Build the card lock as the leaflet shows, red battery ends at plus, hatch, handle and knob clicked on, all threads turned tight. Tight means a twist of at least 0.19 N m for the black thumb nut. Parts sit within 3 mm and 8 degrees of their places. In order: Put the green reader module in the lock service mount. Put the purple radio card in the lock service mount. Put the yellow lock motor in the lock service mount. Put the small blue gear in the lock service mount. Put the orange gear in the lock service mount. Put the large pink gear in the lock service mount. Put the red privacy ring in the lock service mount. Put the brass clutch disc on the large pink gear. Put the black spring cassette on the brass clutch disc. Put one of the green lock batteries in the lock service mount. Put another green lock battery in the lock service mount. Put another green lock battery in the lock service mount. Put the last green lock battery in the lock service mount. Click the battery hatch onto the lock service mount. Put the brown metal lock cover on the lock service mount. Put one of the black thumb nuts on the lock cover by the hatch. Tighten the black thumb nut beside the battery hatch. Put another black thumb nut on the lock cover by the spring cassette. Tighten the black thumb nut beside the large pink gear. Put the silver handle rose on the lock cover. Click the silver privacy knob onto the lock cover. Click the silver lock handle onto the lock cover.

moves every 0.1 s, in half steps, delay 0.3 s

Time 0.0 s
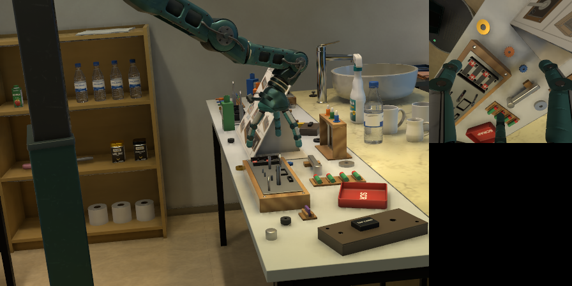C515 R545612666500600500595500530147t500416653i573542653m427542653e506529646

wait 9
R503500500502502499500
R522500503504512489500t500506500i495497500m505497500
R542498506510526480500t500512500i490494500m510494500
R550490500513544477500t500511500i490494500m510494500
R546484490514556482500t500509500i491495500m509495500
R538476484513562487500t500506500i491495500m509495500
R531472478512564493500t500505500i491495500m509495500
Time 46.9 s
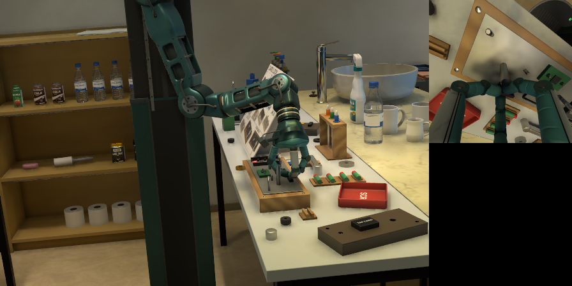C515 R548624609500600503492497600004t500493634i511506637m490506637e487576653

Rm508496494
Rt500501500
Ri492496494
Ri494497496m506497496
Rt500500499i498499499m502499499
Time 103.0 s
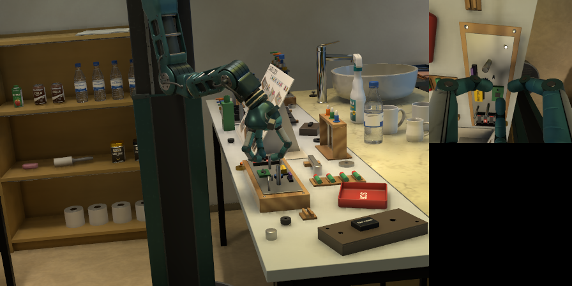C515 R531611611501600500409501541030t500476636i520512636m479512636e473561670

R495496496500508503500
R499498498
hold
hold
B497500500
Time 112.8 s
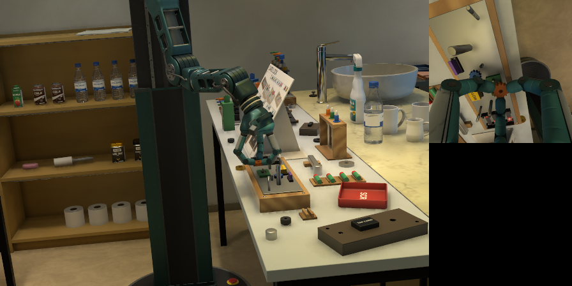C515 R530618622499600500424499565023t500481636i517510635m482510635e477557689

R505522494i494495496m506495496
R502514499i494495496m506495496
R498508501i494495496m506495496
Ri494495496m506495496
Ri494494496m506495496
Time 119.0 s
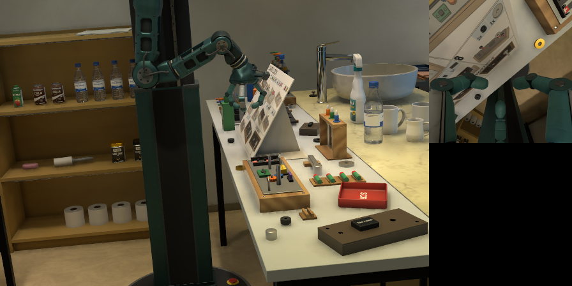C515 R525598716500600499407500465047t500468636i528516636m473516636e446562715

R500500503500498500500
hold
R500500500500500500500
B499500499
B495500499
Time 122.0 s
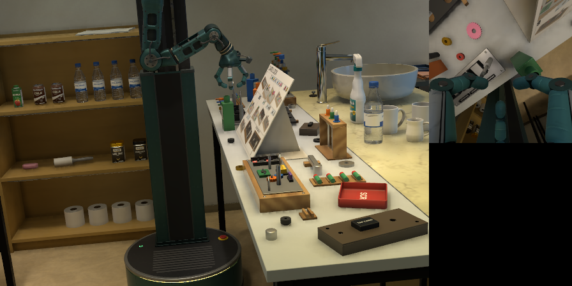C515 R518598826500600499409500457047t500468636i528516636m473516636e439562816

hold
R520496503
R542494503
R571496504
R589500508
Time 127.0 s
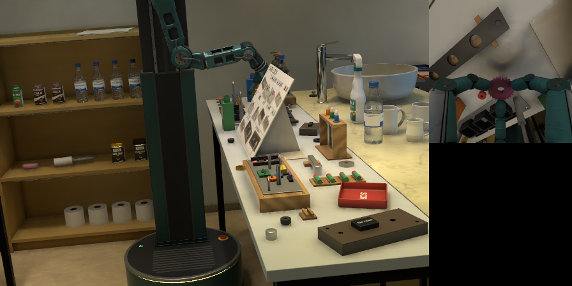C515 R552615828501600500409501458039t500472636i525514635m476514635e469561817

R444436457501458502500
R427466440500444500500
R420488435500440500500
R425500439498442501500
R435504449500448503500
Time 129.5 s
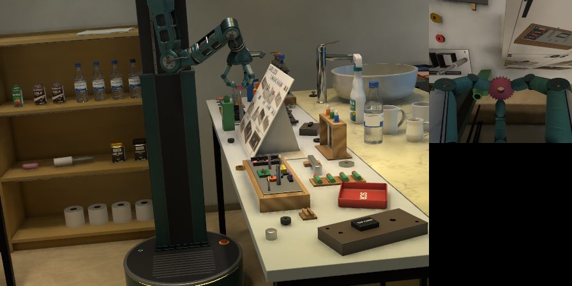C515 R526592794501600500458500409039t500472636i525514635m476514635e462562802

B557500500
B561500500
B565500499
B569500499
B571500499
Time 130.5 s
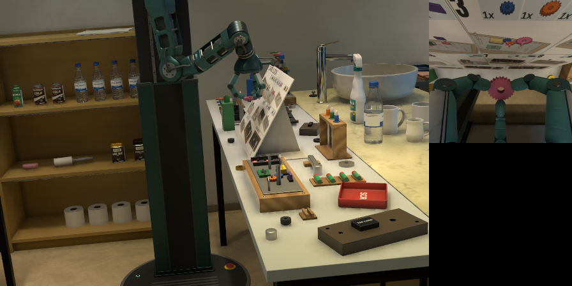C515 R531592732501600500457500410039t500472636i525514635m476514635e467562742

Ri493497497m508497497 B578500499
Ri492497497m508497497 B578500499
Ri492497497m508497497 B577500499
Ri492497497m508497497 B576500499
Ri492497497m508497497 B574500499
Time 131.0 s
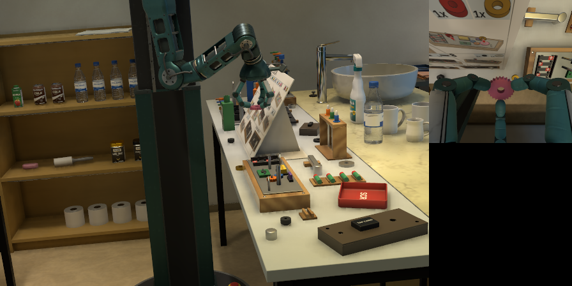C515 R534592691501600500457500410039t500472636i525514635m476514636e470562702

Ri492497497m508497496 B572500499
Ri492497497m508497496 B569500499
Ri492497496m508497496 B566500500
Ri492497496m508497496 B562500500
Ri492497496m508497496 B558500500
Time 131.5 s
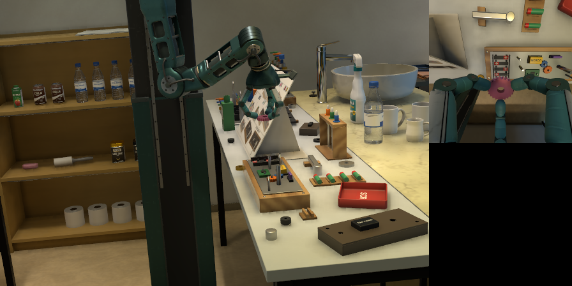C515 R537592653501600500457500410039t500472636i525514636m476514636e473562663

Ri492497496m508497496 B553500499
Ri492497496m508497496 B548500499
Ri492497496m508497496 B544500499
Ri492497496m508497496 B539500500
Ri492497496m508497496 B533500500
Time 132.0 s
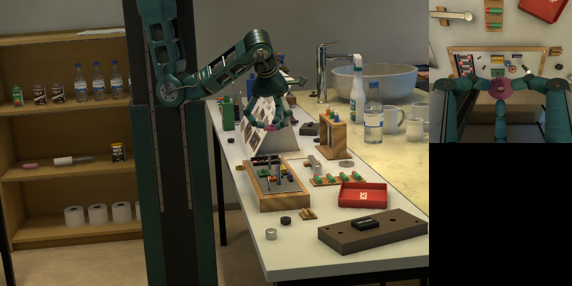C515 R539592623501600500456500410039t500472636i525514636m476514636e475562632

Ri492497496m508497496 B527500500
Ri492497496m508497496 B521500499
Ri492497496m508497496 B515500500
Ri492497496m508497496 B509500500
Ri492497496m508497496
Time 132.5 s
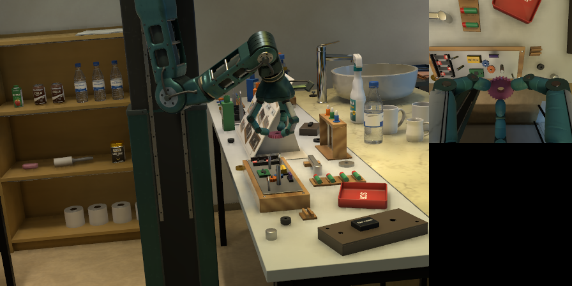C515 R540592605501600500456500410039t500472636i525514636m476514636e476562613

Ri492497496m508497496
Ri492497496m508497496
Ri492497496m508497496
Ri492497496m508497496
Ri492497496m508497496
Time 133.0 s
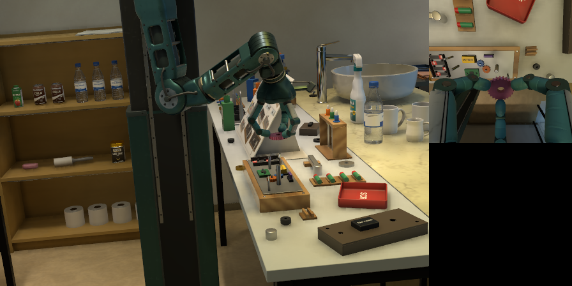C515 R540592602501600500456500410039t500472636i525514636m476514636e476562609

Ri492497496m508497496
Ri492497495m508497495
Ri492498495m508497495
Ri492498496m508497496
Ri492498496m508497496
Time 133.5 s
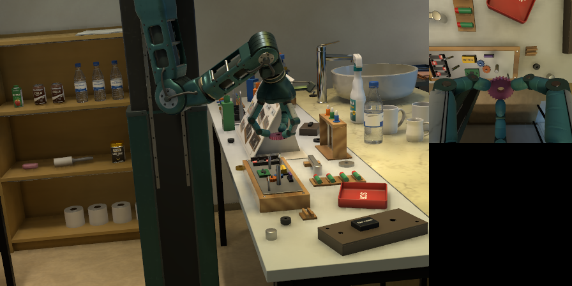C515 R540592602501600500456500410039t500472636i525514636m476514636e476562609

R498516501i492498496m508497496
R499536506501500502500i492498496m508497496
R499560508i492498496m508497496
R500572510i492498496m508497496
R499568508i492498496m508497496
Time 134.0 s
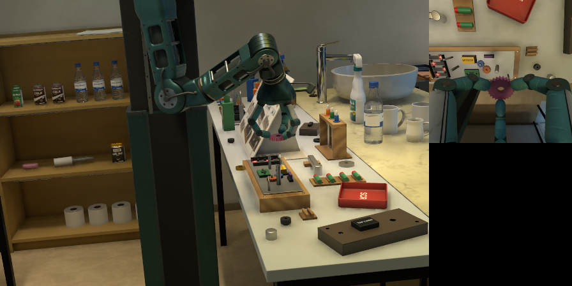C515 R540595602501600500456500410039t500472636i525514636m476514636e476562609

R499552508i492498496m508497496
R501534504i492498496m508497496
R500522503i492498496m508497496
R500510500i492498496m508497496
Ri492498496m508497496
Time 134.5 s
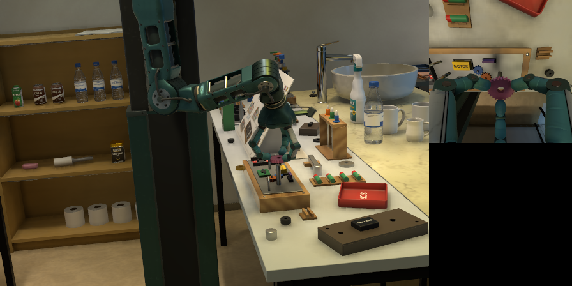C515 R540610605500600500456500410039t500472636i525514636m476514636e471563611

Rt500505497i492498496m508497495
Ri492498496m508497495
Ri492498496m508497495
Ri492498496m508497496
Ri492498496m508497496
Ri492498496m508497496
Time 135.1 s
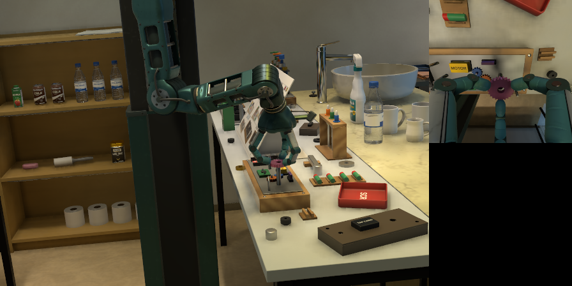C515 R540612605500600500456500410039t500472636i525514636m476514636e471563611

Ri492498496m508497496
Ri492498496m508497496
Ri492498496m508497496
R498500501i492498496m508497496
R498502501i492498496m508497496
R498504501i492498496m508497496
R500508500i492498496m508497496
R500510500i492498496m508497496
R500512500i492498496m508497496
R500512500i492498496m508497496
R499512498i492498496m508497496
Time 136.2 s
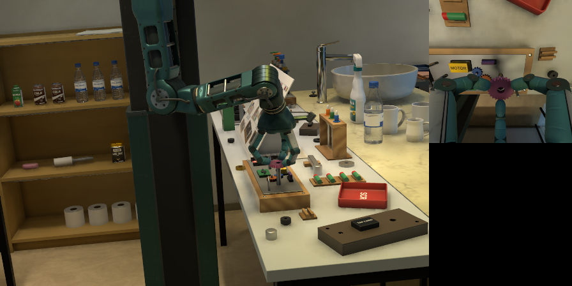C515 R540613605500600500456500410039t500472636i525514636m476514635e470563611

R500512500i492498496m508497496
R500510500i492498496m508497496
R500510500i492498496m508497496
R500512500i492498496m508497496
R500512500i491498496m508497496
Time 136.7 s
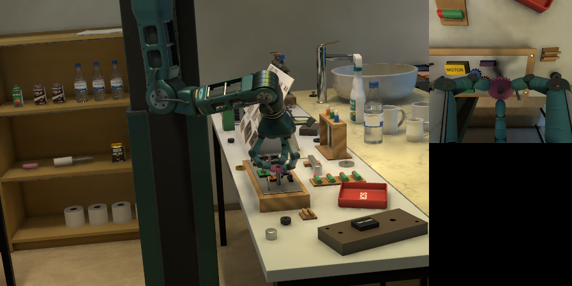C515 R539616605500600500456500410039t500472636i525514636m476514635e470563611

R500510500i491498496m508497496
R500510500i491498496m509497496
R500512500t500505498i491498496m509497496
R500512500i491498496m509497496
R500510500i491498496m509497496
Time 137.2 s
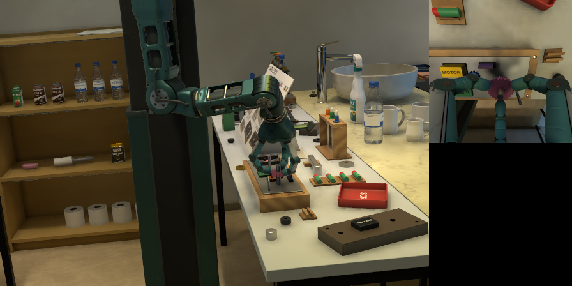C515 R540619605500600500456500410039t500472636i525514636m476514635e470563611

R500510500i491498496m509497496
R500512500i491498496m509497496
R500512500i491498496m509497496
R500510500i491498496m509497496
R500510500i491498496m509497496
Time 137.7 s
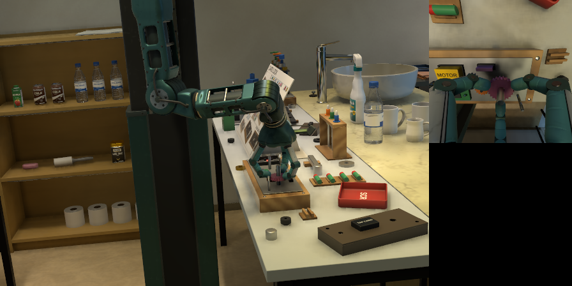C515 R540622605500600500456500410039t500472636i525514636m476514636e470563611

R500512500i491498496m509497496
R500512500i491498496m509497496
R500512500i491498496m509497496
Ri491498496m509497496
Ri491498496m509497495
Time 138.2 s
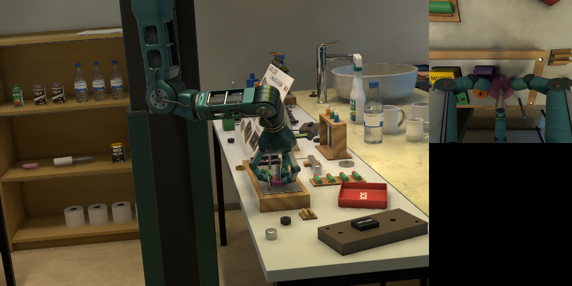C515 R540625605500600500456500410039t500472636i525514636m476514636e470563611

Ri491498496m509497495
Ri491498496m509497496
Ri491498496m509497496
Ri491498496m509497496
R500500500i492498497m508498497
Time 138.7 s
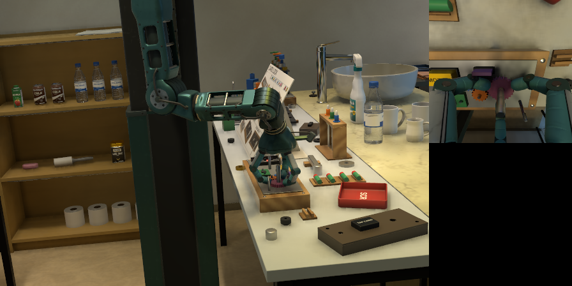C515 R539626605500600500456500410039t500472636i525514636m476514636e470563611

R500500500498500501500t500502499i496499499m504499499
Rt500499500i501500500m499500500
hold
Rt500498500i502501500m498501500
Rt500497500i503502501m497502500
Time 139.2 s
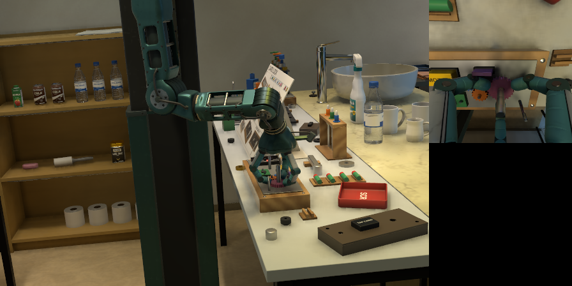C515 R539626605500600500456500410039t500472636i525514636m476514636e470563611

Rt500496501m497502501
Ri502501501
Rt500498501i501501501m498501501
Rm499501501
hold
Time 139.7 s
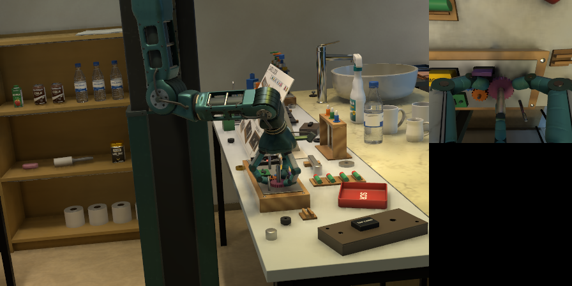C515 R539626605500600500456500410045t500469636i527516636m473516636e470563611

hold
hold
hold
R500478500
R500456500502498499500
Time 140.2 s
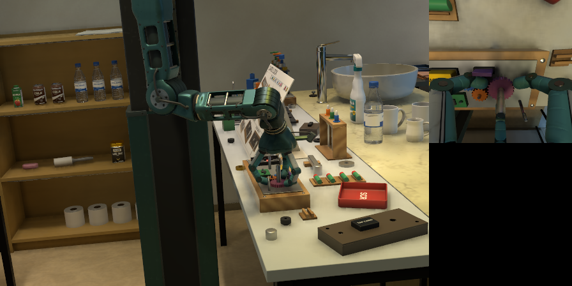C515 R539626605500600500456500410049t500467637i528516637m471517637e470563611

R500432507
R502422516
R509444541
R512476561
R512496561
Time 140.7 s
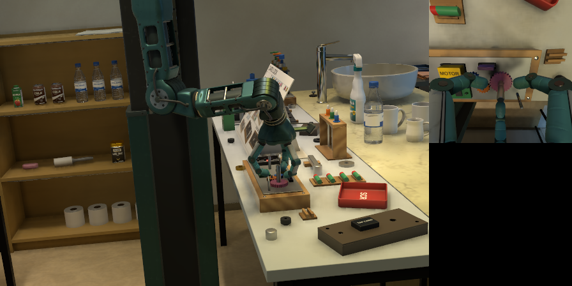C515 R540618605501600500457501410049t500467637i528516637m471517637e470563612

R510500546
R507500525
R502500516
hold
hold
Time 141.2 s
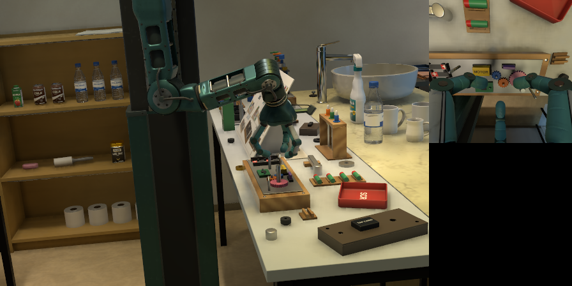C515 R542610617500600500457500410049t500467637i528516637m471517637e470563612

hold
Rt500498502i502501502m498501502
Rt500487510i512507510m489506510
Rt500469516i527516516m473516516
R500500500t500457512i538522512m463522512
Rt500468505i532518504m468518504
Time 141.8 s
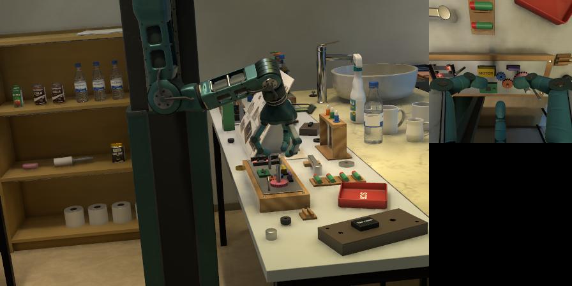C515 R543610619500600500457500410050t500467638i529517638m471517638e470563612

Rt500479499
hold
hold
hold
R493482508500492500500t500512500i495497500m505497500
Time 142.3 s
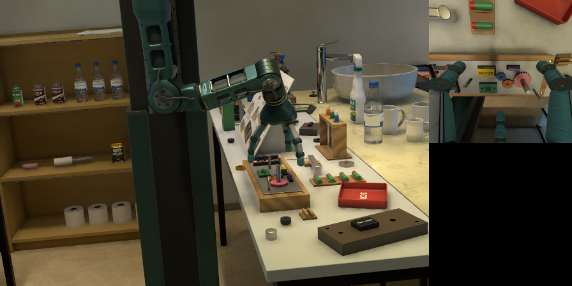C515 R543610619500600500457500410145t500420654i571541653m429541653e470563612

R485464517498482501500t500515500i490494500m510494500
R472452532498464501500i490494500m510494500
R458448544500448500500t500506500i490494500m510494500
R456448551502442499500t500504500i490494500m510494500
R463450551502446499500t500504500i490494500m510494500
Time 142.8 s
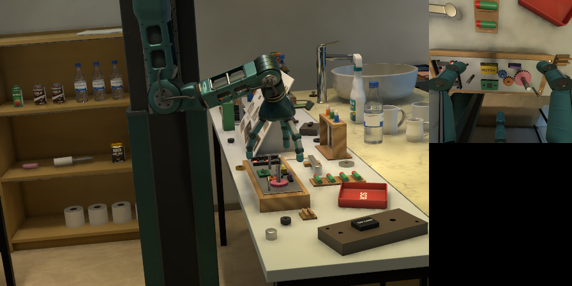C515 R541607621500600500462500407135t500426653i567539653m433539653e470563612

R480460543504460495500t500505500i490494500m510494500
R494472535505476494500t500507500i490494500m510494500
R501482524504488495500t500508500i490494500m510494500
R502488516503494498500t500508500i490494500m510494500
Rt500508500i490494500m510494500
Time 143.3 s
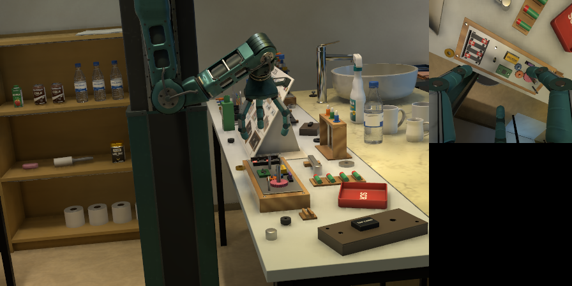C515 R533594633503600501505501400105t500435653i551530653m449530653e471563612

Rt500508500i490494500m510494500
Rt500509500i489494500m511494500
Rt500511500i489494500m511494500
Rt500512500i489494500m511494500
Rt500513500i490494500m510494500 B497500500
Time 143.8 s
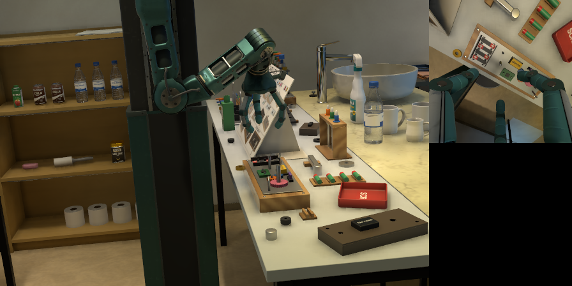C515 R533592637505600503511503401073t500448653i536521653m464521653e472563613

Rt500513500i495497500m505497500 B493500500
Rt500513500i496498500m504498500 B487500500
Rt500503499i496498499m504498499 B480500500
Rt500505498i492495497m508495497 B474500500
Rt500504500i500500499m500500499 B468500500
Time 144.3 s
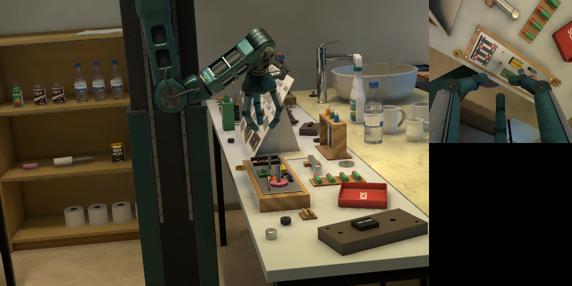C515 R533592637505600503511503401038t500467653i521512653m478512653e472563614

Rt500505499i497498499m503498499 B463500501
Rt500507498i494496497m506496497 B458500501
Rt500500501i502501501m498501501 B453500501
Rt500499501i505503502m495503502 B448500500
B443500500
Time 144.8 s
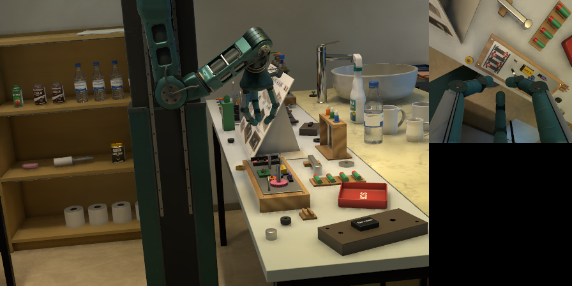C515 R532592651505600503511503401025t500476652i517510651m483510651e471563628

B439500500
B436500500
B433500501
B430500501
B427500501
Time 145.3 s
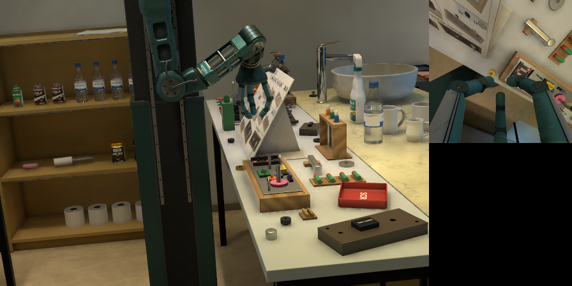C515 R530592678505600503511503401028t500477652i519511652m481511652e470563655

B425500500
B423500500
B422500500
B421500501
B422500501
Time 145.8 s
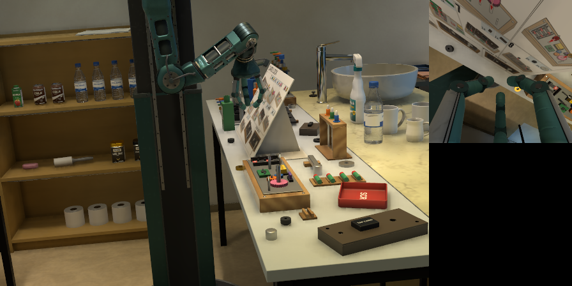C515 R528592715505600503511503401029t500477652i520511652m480511652e467563691

B422500501
B423500500
B423500500
B425500500
B428500501
